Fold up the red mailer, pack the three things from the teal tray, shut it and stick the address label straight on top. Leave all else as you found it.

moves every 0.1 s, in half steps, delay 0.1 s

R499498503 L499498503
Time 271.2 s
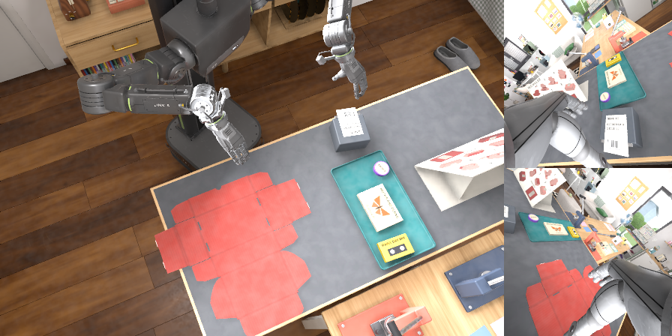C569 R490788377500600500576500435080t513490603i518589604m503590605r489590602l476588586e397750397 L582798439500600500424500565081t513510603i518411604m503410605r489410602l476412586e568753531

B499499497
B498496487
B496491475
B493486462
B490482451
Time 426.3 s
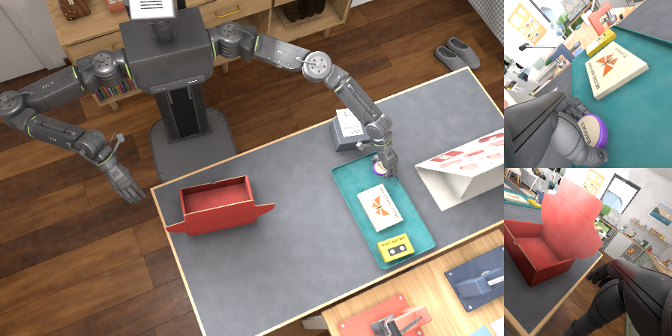C569 R411823356523597498556485419079t512493604i518584606m504585606r490586602l477585587e318792405 L625859391500600500438500579052t513493605i517429605m503427605r490431602l477429592e557797458

Lm500506499r500503500
Lt501479496i499513499m500509499l500502500
Lr500504499
hold
Lt500479496m501508499
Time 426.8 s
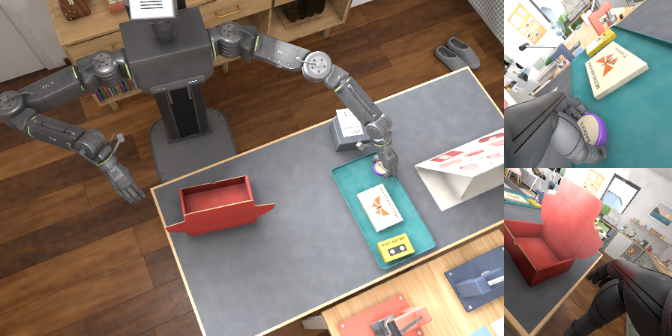C569 R411823356523597498556485419079t512493604i518584606m504585606r490586602l477585587e318792405 L625859391500600500438500579048t514490604i518431605m503428605r489432602l477433592e557797458

hold
L498492501
L498470501
L498440501
L496404501
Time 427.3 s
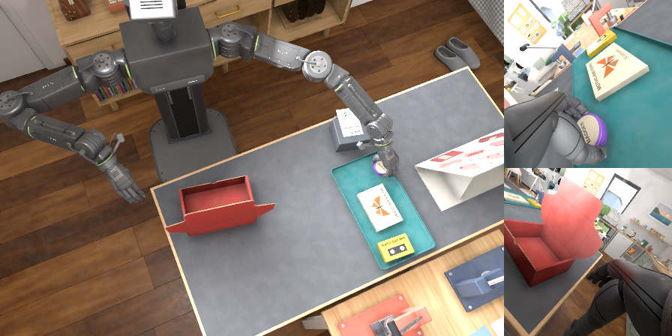C569 R411823356523597498556485419079t512493604i518584606m504585606r490586602l477585587e318792405 L625857391500600500438500579048t514490604i517431605m503428605r489432602l477434592e557797458

L489382500
L464388495500502500500t499478496m501507499r501503500
L429410489500506500500e507444557
L391444480501510502500e506462566
L364470475501512502500e505474562
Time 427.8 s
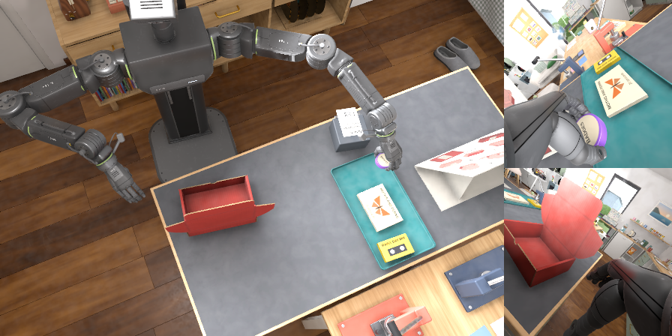C569 R411823356523597498557485419079t512493604i518584606m504585606r490586602l477585587e317792405 L618837389501600500440501580048t513490604i518431605m503428605r489432602l477434592e559787466

L345488472501514502500e503488552
L340494468500516500500
L337494466501516502500
L337496466501516502500
L336496469501516502500
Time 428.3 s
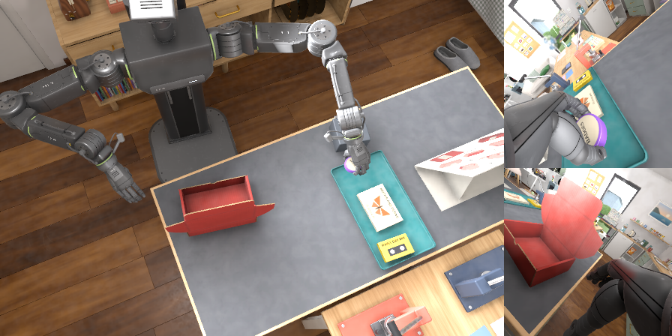C569 R410823356523597498557485419079t512493604i518584606m504585606r490586602l477585587e318792405 L588834383501600500447500585048t513490604i518431605m503428605r489432602l477434592e559783476

L336496469499516503500e497484482
L336496469499516503500
L338496468501516502500
L337498466501516502500
L337498466501516502500e485470429
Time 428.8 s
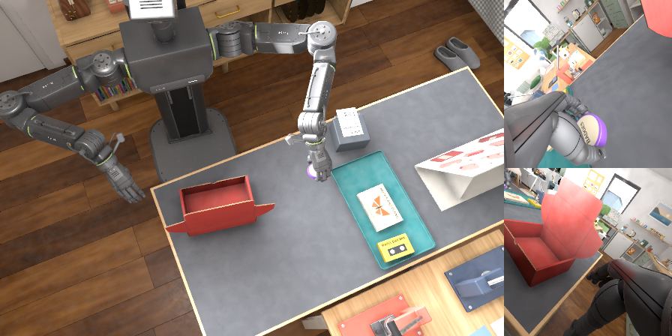C569 R410823356523597498556485419079t512493604i518584606m504585606r490586602l477585587e318792405 L555833376501600500457501590048t513490604i518431605m503428605r489432602l477434592e559780473

L338498464501514502500e479466418
L340498463501514502500e470462406
L341498461501512502500
L342498458501510502500
L342498458499510503500
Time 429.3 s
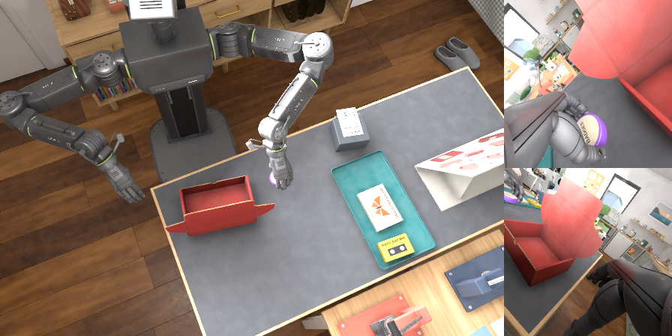C569 R410823356523597498556485419079t512493604i518584606m504585606r490586602l477585587e318792405 L522833368501600500465500594048t513490604i518431605m503428605r489432602l477434592e554774456

L342498458499510503500e433476387
L344498457499510503500e422478387
L344498457500510500500e412482388
L345498453500510500500e403490392
L348500450498508501500e395496399
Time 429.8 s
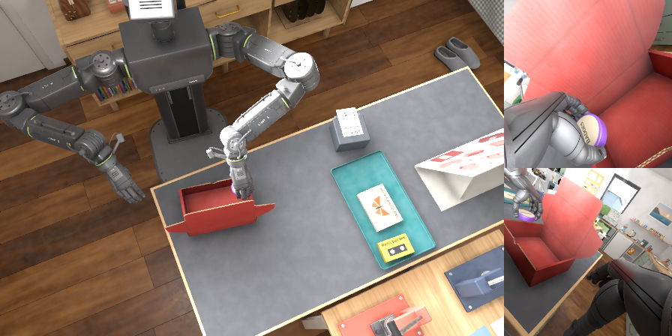C569 R410823356523597498556485419079t512493604i518584606m504585606r490586602l477585587e318792405 L490833359501600501472500596048t513490604i518431605m503428605r489432602l477434592e540769433

L353506441499506503500e386506405
L364508437e383512414
L404506451e415516441
L448504475
L484500493
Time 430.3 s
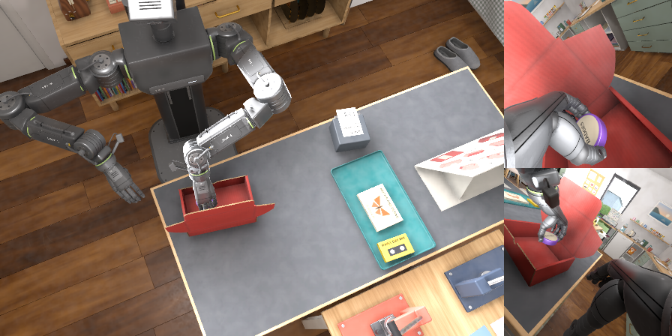C569 R410823356523597498556485419079t512493604i518584606m504585606r490586602l477585587e318792405 L463834347500600501475499597048t513490604i518431605m503428605r489432602l477434592e518769414

hold
hold
hold
hold
hold
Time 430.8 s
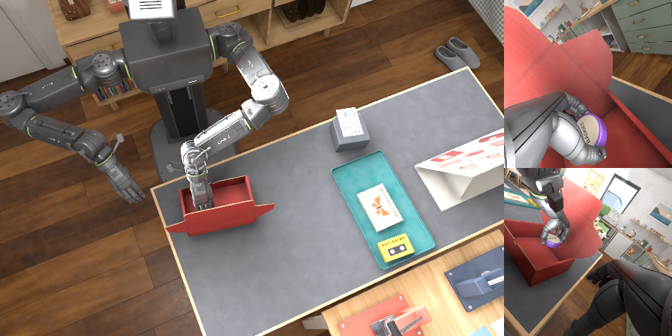C569 R410823356523597498556485419079t512493604i518584606m504585606r490586602l477585587e318792405 L462835347500600500475500597048t513490604i518431605m503428605r489432602l477434592e516770413

L505498502
hold
hold
hold
hold
L503530501
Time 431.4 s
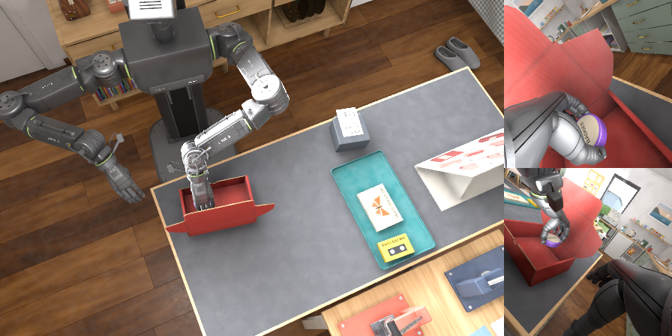C569 R410823356523597498556485419079t512493604i518584606m504585606r490586602l477585587e318792405 L462835346500600500475500597048t513490604i518431605m503428605r489432602l477434592e517770413

L502562499
L502586499
L500592500e486550482
L501586502
L499576503
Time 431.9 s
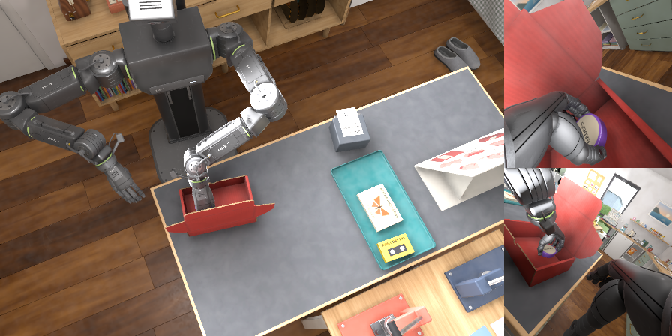C569 R410823356523597498556485419079t512493604i518584606m504585606r490586602l477585587e318792405 L462848346500600500475499597048t513490604i518431605m503428605r489432602l477434592e516777411

L501562504
L501548504
L501528504
hold
L501502502
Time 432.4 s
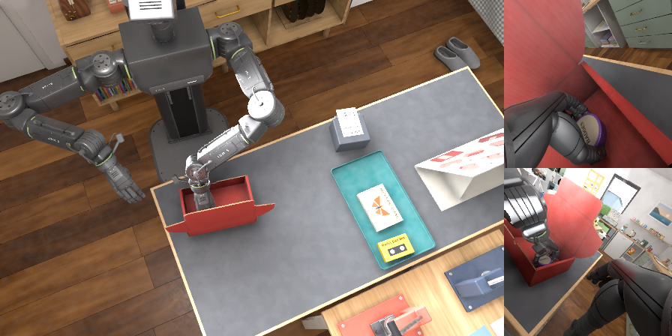C569 R410823356523597498556485419079t512493604i518584606m504585606r490586602l477585587e318792405 L463859346500600500475500597048t513490604i518431605m503428605r489432602l477434592e514784409

hold
hold
Lt500484498i499509499m500505500r501503500
Lt500494500i500503500m500502500r500501500
Lt500501500i500499500m500499500r500499500l500499500
Lt500501500i500499500m500499500l500498500
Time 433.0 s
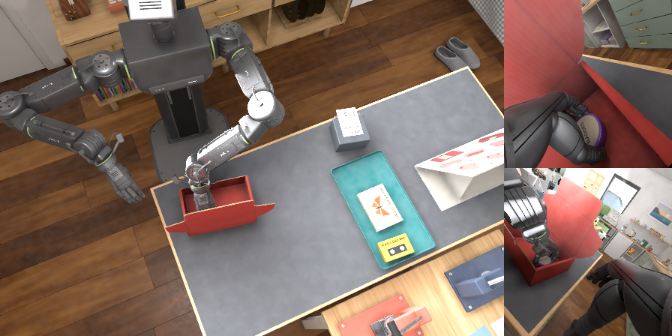C569 R410823356523597498556485419079t512493604i518584606m504585606r490586602l477585587e318792405 L462859346500600500475500597050t513492604i518431605m503428605r489432602l477434592e514785409

Lt500501500i500498500m500498500r500498500l500497500
Lt500502500i500498500m500497500r500497500l500497500
Lt500506500i500494500m500494500r500493500l500494500
Lt500508500i500493500m500493500r500491500l500492499
Lt500506500m500497500
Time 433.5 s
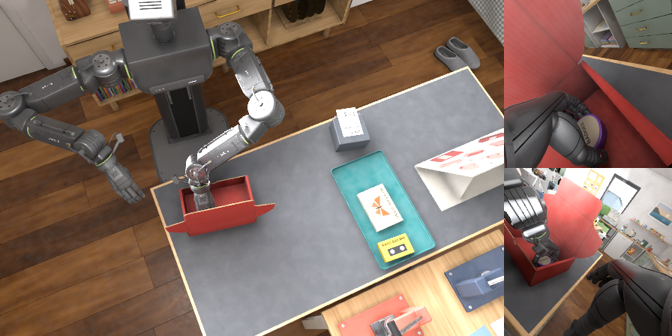C569 R410823356523597498556485419079t512493604i518584606m504585606r490586602l477585587e318792405 L462859346500600500475500597060t513496604i518425605m503422605r489426602l477427592e514785409

Lt500502500l500495498
hold
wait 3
L501494504
L501466502
L501430504e505456509
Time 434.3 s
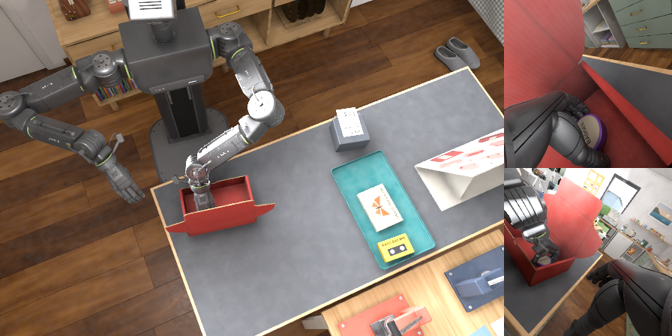C569 R410823356523597498556485419079t512493604i518584606m504585606r490586602l477585587e318792405 L462859346500600500475500597066t513500604i518422605m503421605r489421602l477423591e514785409

L509394512e516432520
L522378524
L550388551498502501500
L579410577497504503500
L606434596494510507500e623464607
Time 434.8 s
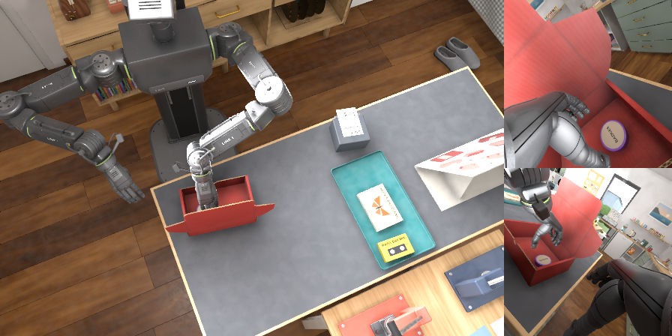C569 R410823356523597498556485419079t512493604i518584606m504585606r490586602l477585587e317792405 L467839350500600499475501597066t513500604i518422605m503421605r489421602l477423591e520773414

L622452605491514510500e635482634
L627460607489518511500e633498656
L630466609490518513500e624518677
L630466609490518513500e610536696
L630468609490518513500e590554710
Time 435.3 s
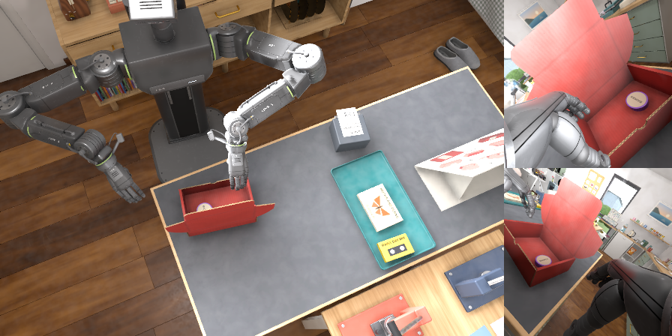C569 R410823356523597498556485419079t512493604i518584606m504585606r490586602l477585587e317792405 L491829370492599492485507599066t513500604i518422605m503421605r489421602l477423591e546769441

L631468610490520513500e566574721
L622470605489518511500e538586710
L587478576490514508500e515568649
L546488542
hold
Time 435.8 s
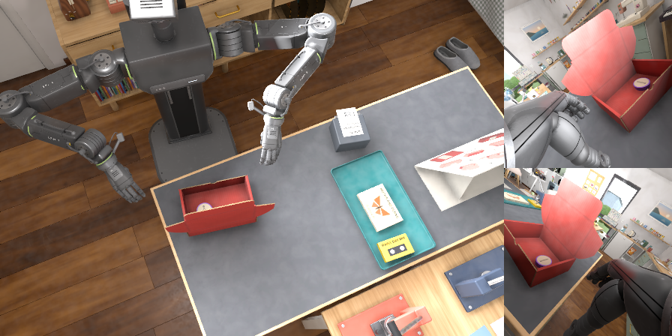C569 R411823356523597498557485419079t512493604i518584606m504585606r490586602l477585587e317792405 L515823390483598485496514599066t513500604i518422605m503421605r489421602l477423591e559783482

hold
hold
hold
hold
hold
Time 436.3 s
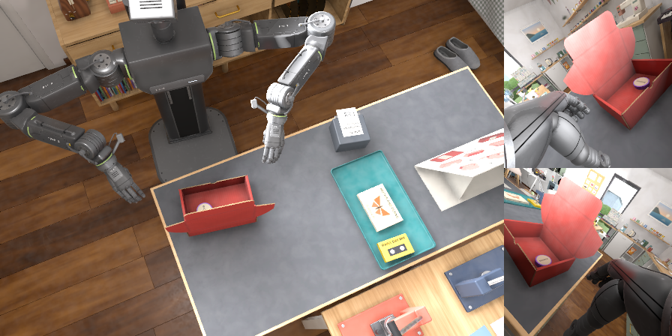C569 R410823356523597498556485419079t512493604i518584606m504585606r490586602l477585587e318792405 L516823390483598486497514599066t513500604i518422605m503421605r489421602l477423591e559785486

L499498503
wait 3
B498503495
B495509487
B491515478
B487521470
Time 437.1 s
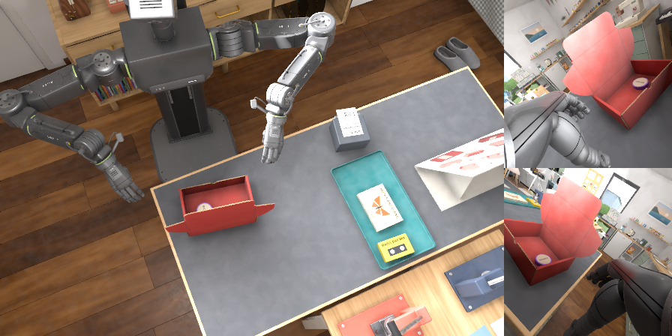C569 R409824357523597498555485418079t512493604i518584606m504585606r490586602l477585587e318792408 L515823390483598486499514599066t513500604i518422605m503421605r489421602l477423591e561785485

B483528461
B480534452
B477539444
B475543438
B473548432
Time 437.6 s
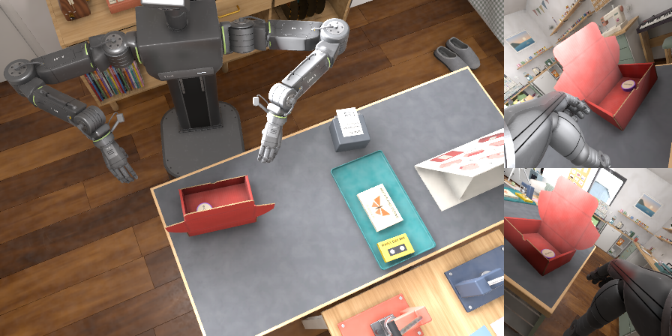C569 R403823375523597495542485410079t512493604i518584606m504585606r490586602l477585587e320792439 L513823391481598489514514598066t513500604i518422605m503421605r489421602l477423591e572785478

B472552426
B470555422
B469557419
B468559417
B467560415
